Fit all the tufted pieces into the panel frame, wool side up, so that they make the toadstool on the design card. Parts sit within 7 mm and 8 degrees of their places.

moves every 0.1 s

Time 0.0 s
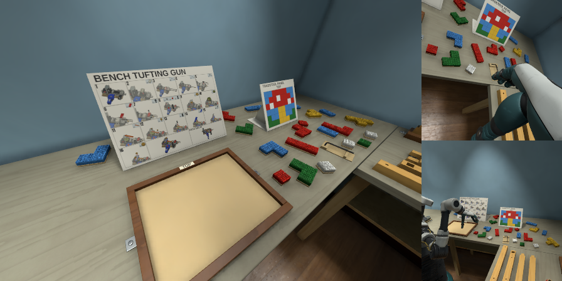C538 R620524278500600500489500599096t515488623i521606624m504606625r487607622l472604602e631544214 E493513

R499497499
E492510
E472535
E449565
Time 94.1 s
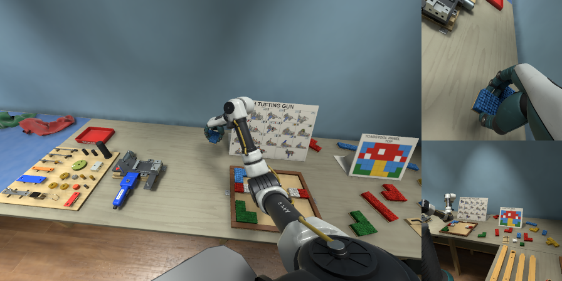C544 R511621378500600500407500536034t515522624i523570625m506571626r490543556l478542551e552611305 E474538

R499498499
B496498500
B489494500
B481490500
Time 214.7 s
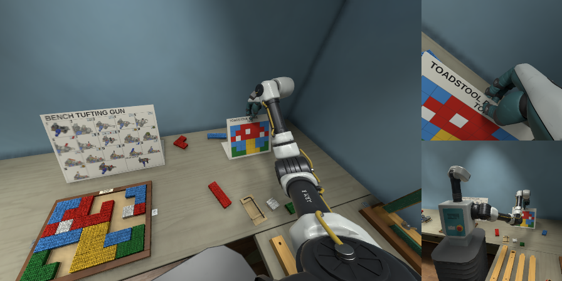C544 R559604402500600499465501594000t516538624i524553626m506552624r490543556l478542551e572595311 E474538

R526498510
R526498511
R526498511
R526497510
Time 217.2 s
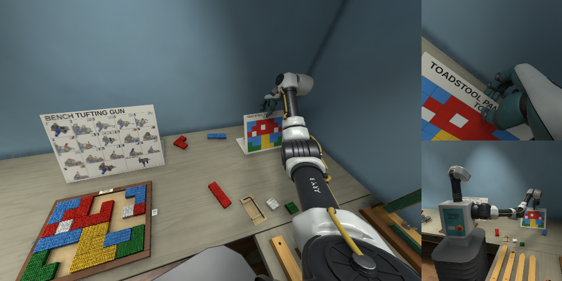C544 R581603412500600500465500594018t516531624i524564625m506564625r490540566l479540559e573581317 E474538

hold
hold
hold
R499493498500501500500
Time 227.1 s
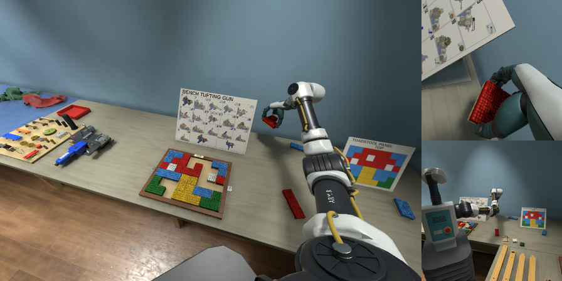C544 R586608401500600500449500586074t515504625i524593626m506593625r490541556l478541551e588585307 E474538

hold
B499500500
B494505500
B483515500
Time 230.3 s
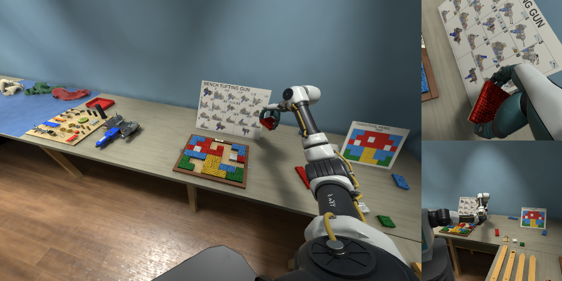C544 R581611398500600499455501589074t515504625i524593626m506593625r490543556l478542551e592588302 E474538

R461514481500515500500
R458515480500516500500
R456516480500517500500
R456517480500517500500
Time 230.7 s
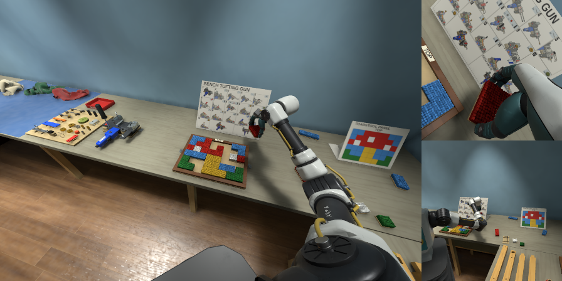C544 R563618391500600500478500597074t515504625i524593626m506593625r490543556l478542551e590600296 E474538

R457516480500517500500
R458516480500517500500
R458516481500516500500
R458516481500516500500
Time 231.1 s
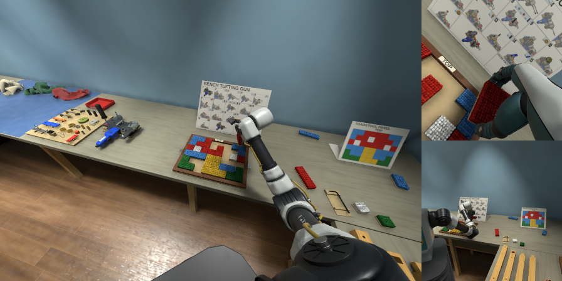C544 R545626382500600500503500600074t515504625i524593626m506593625r490543556l478542551e569617293 E474538

R461515482499515500500
R467514484499513499500
R477513489500509499500
R486511493500506500500t502516500m499492500
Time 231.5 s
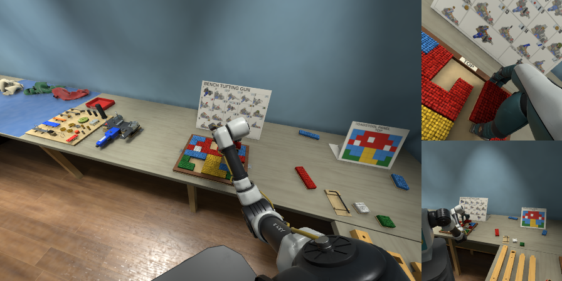C544 R533632377500600499520501598074t515504625i524593626m506593625r490543556l478542551e547626287 E474538

R494506496
hold
hold
hold
hold
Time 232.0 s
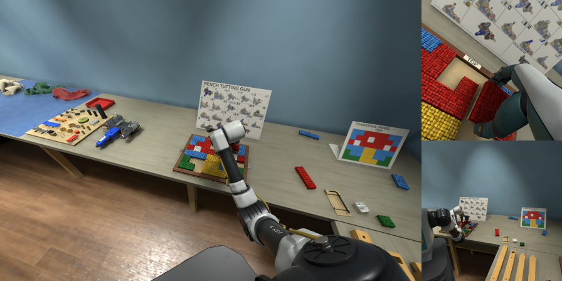C544 R530635375499600499524501597074t516503625i524593626m506592625r490543556l478542551e544627286 E474538

R500500500497499500500
R501502501493499501500
R501503501491499502500t500516500
R500503501492499502500
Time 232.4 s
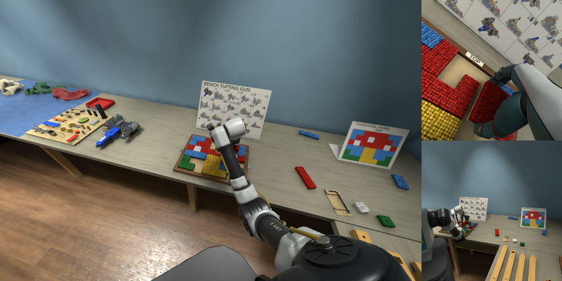C544 R530636376498600491523510597074t516503625i524593626m506592625r490543556l478542551e545625290 E474538

R500504500495499502500
R500505499
R500503500
R500500502501500499500
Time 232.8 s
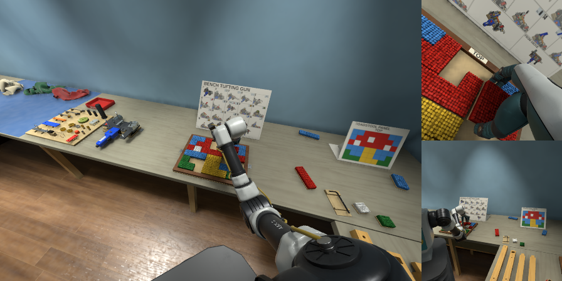C544 R531638376496599486522515597074t516503625i524593626m506592625r490543556l478542551e546624291 E474538

R500499501504500498500t499516500m500492500
R499501497507500498500
R498502495509500498500
R499503495509500498500
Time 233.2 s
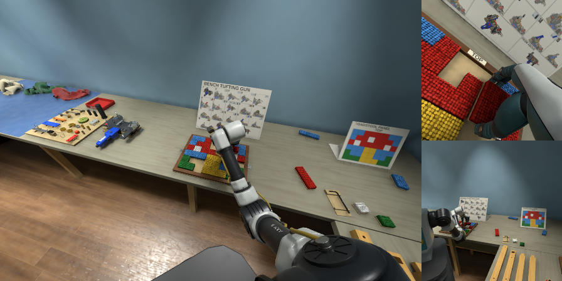C544 R531639376499600495522505597074t515504625i524593626m506592626r490543556l478542551e546627287 E474538

R499505497506500499500
R499507498
R500509499
R500508499t500512500i500494501m500494500
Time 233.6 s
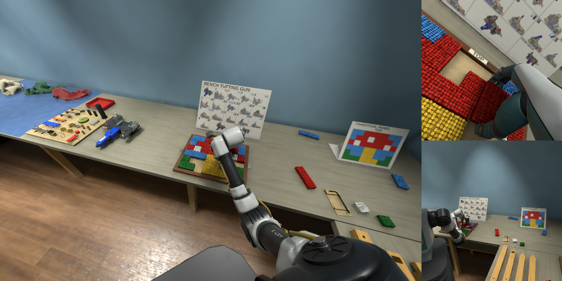C544 R530642376500600500522500598074t515504625i524593626m506593626r490543556l478542551e546629283 E474538

R500505498t500504500i500498500m500498500
Rt500499500i500501500m500501500
Rt500497500i500503500m500503500
Rt500495500i500504500m500504500
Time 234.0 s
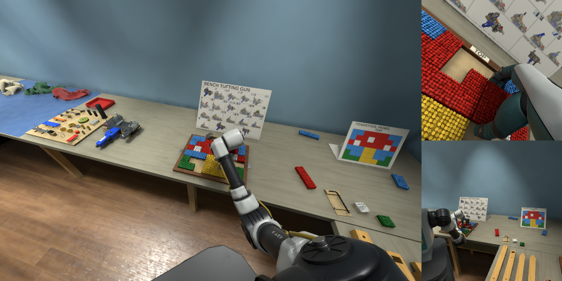C544 R531645376500600500522500598079t515501625i524595626m506595626r490543556l478542551e546629282 E474538

hold
Rt500497500r500498504l500498503
Rt500498500r500499504l500499503
Rr500498507l501498506
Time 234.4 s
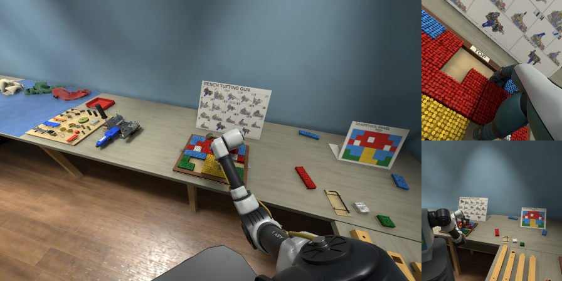C544 R531645376500600500522500598086t515497624i524597626m506597626r490541559l478541553e546629282 E474538

Rl500500504
Rr500500504l500500503
Rr500500502l500500502
R499498499r500500502
hold
Rr500500501l501500501
hold
R499499499l500499501
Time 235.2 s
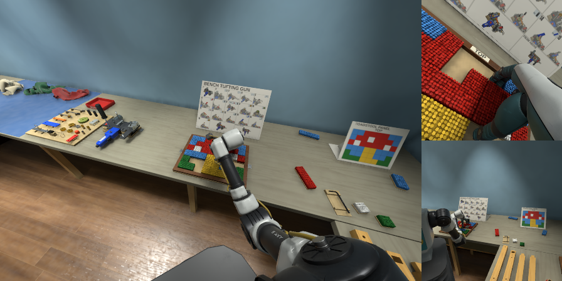C544 R530645376500600500522500598086t515496624i524597626m506597626r490541565l479540559e546629282 E474538

Rl500499501
hold
R500498499
hold
R500494499
R500486499
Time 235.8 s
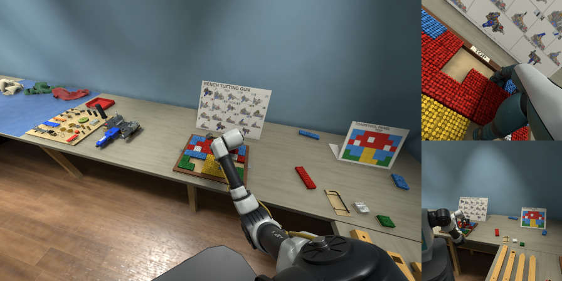C544 R530644376500600500522500598086t515496624i524597626m506597626r490541566l479539560e546629282 E474538

R500475501500501500500t500512500i500489500m500489500
R501465503500504500500
R502459506500508500500t500510500i500489500m500489500
R503460510500512499500t500510500i500490500m500490500
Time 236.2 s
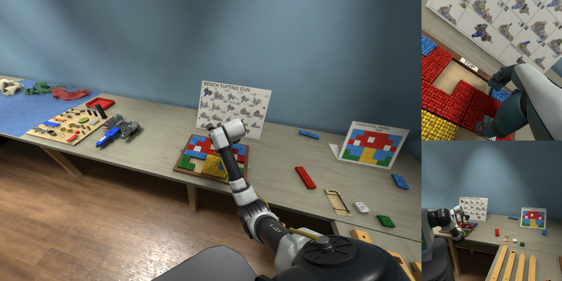C544 R531634377499600500526500597066t515506625i524587626m506588626r490541566l479539560e544625289 E474538

R503466511500512499500t500503500i500498500m500498499l500500499
R502476509500510500500t500502500i500497500m500496500l501500500
R501487505500506500500t500503500i500497500m500497500
R501493501m500497500
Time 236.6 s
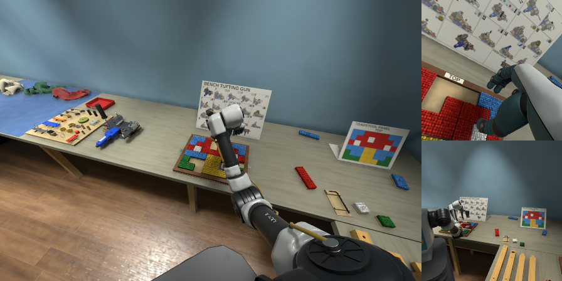C544 R532622382500600500541500591055t515511625i524582626m506581625r490541566l479539559e539620297 E474538

hold
R500498499500500500500t500504499i500497499m500497499
R499499499t500501500i500500499m500499500
Rt500499500i500501500 B500500498
Rm500501500 B501499492
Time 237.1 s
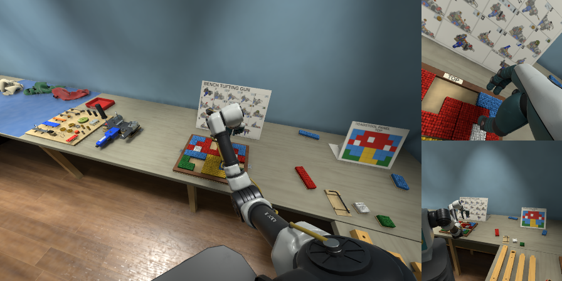C544 R532621382500600499542501591047t515516624i524578625m506578625r490541566l479539560e539619297 E474538

Rt500499500m500501500 B502498482
R500498499 B504498472
B505497463
B505496455
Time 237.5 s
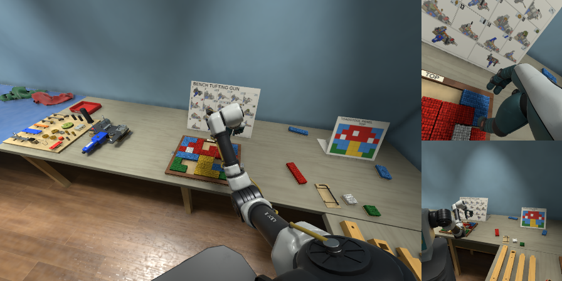C544 R532621382500600499542501591049t515515624i524579625m506579625r490541566l479539560e539619297 E474538

B506495448
B507494442
B507493436
B508493430
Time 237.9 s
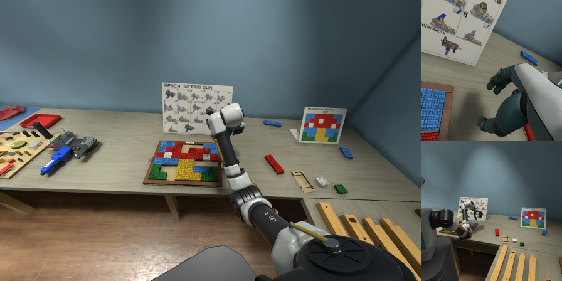C544 R532621382500600499542501591049t515515624i524579625m506579625r490541566l479539560e539619297 E474538

B509493426
B509492423
B509492420
B509492420
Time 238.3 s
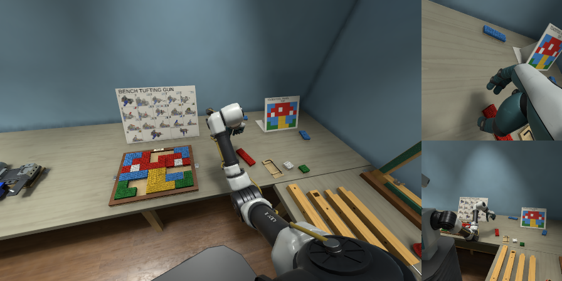C544 R532621382500600499542501591049t515515624i524579625m506579625r490541566l479539560e539619297 E474538

B509492420
B509492423
B509493424
B508493428
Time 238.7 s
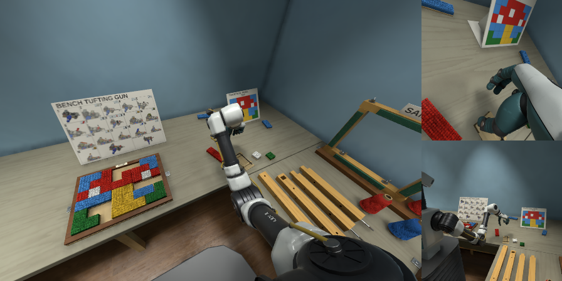C544 R532621382500600499542501591049t515515624i524579625m506579625r490541566l479539560e538619297 E474538

B508493432
B507494438
B506495445
B505496453
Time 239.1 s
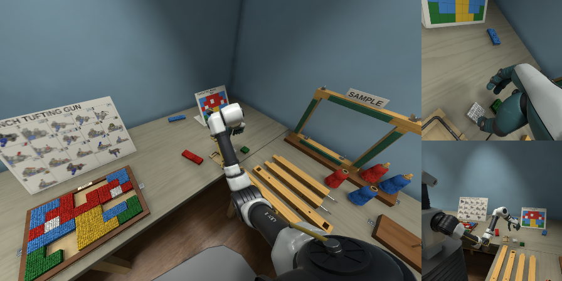C544 R532621382500600499542501591049t515515624i524579625m506579625r490541566l479539560e538619297 E474538

B505496460
B504497470
B503498478
B501499488
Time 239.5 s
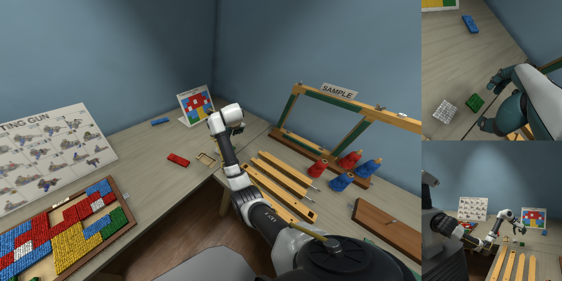C544 R532621382500600499542501591049t515515624i524579625m506579625r490541566l479539560e538619297 E474538

hold
hold
hold
hold
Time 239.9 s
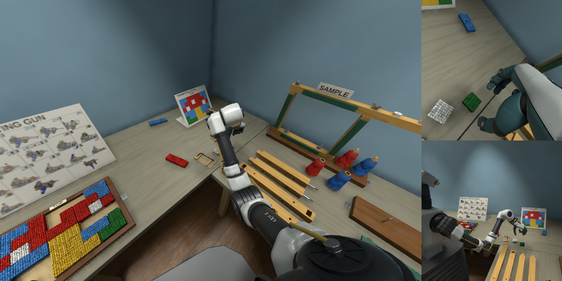C544 R532621382500600500542501591049t515515624i524579625m506579625r490541566l479539560e538619297 E474538

R501503501500502500500
R503509504500505500500
R505518507500509500500
R506525509500512500500
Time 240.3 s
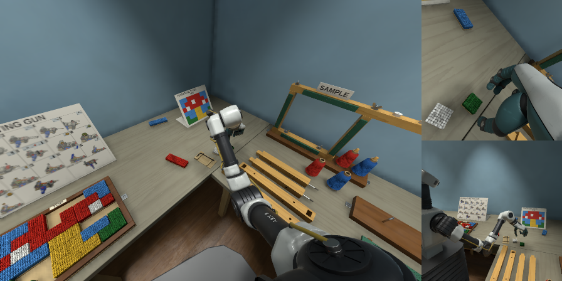C544 R534626384500600499548501588049t515515624i524579625m506579625r490541566l479539560e538620297 E474538

R506530509500512500500
R505531508501510500500
R503525504501506499500
R501517501
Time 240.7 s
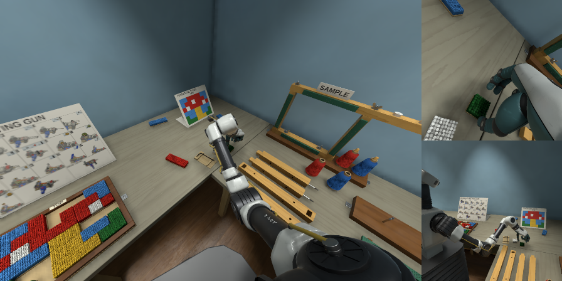C544 R536639387500600499560501580049t515515624i524579625m506579625r490541566l479539560e538621295 E474538

R500507500500501500500
R500501499
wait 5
R500497499
hold
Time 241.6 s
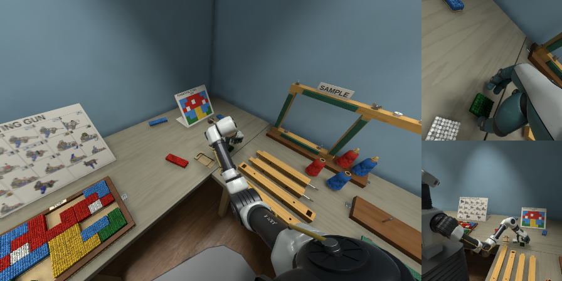C544 R536641388500600499561501579049t515515624i524579625m506579625r490541566l479539560e538621295 E474538

hold
hold
R500502498500502500500
R500506497500503500500
R499509497
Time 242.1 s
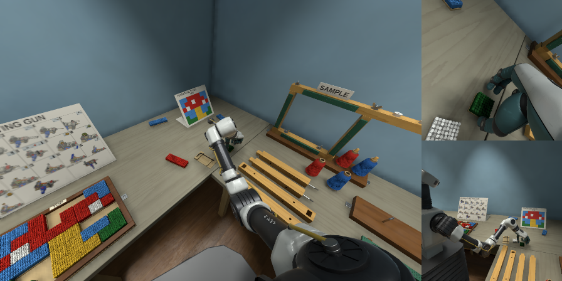C544 R536642388500600499562501578049t515515624i524579625m506579625r490541566l479539560e538621294 E474538

R499508498t500505500i500495500m500495500
R500506499
R500502499t500505500i500495500m500495500
R500500499t500505500i500495500m500495500
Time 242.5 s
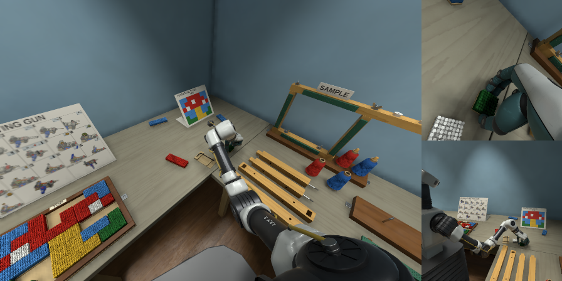C544 R536646387500600499563501578040t515519625i524574625m506574625r490541566l479539560e538622293 E474538

Rt500504500i500495500m500495500
Rt500499500i500495500m500495500
R499498498t500505499i499498499m500498499
R499492498t501513498i499496499m500497499r500500497l500500498
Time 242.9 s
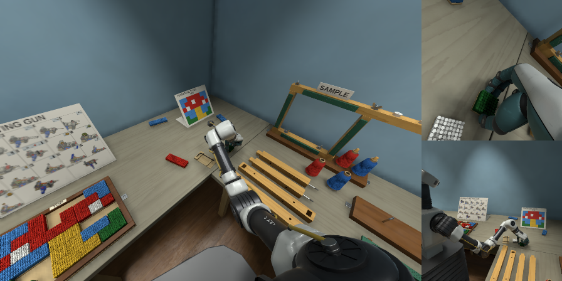C544 R536646387500600499563501578037t515519625i524570626m506570625r490541566l479539560e538622293 E474538

R499485499t502519496i499495499m500496498l500500497
R499475498501499500500t502516496i499493499m500494498r500500497
R497470496500497500500t501516496i499490498m500491497r500500497l501500497
R493472490500493500500r500500497
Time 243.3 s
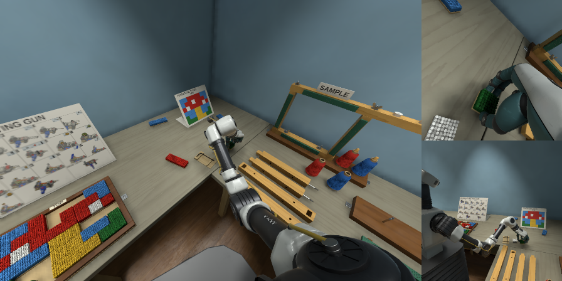C544 R535638387500600499561501579034t515523624i523572626m506572625r490540562l479539556e537621295 E474538

R490480485500489500500r500500497l501501498
R488489483500487500500r500500497l500500498
R488492484500487500500
R491496487500489500500i499491498r500501498l500500498
